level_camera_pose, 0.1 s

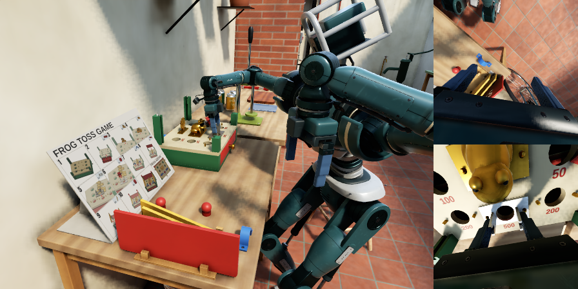R 3 438 1180, 16 99 -5, 27 1 96, 56. L 194 282 524, 0 100 -1, 24 0 -97, 110. Base. Camera 563, 0 40 91, 100 -1 0
R501609545516599495527501596056 L548571381500600499524500403110 B500500500

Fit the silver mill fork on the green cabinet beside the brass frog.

R501610545516599495527501596066
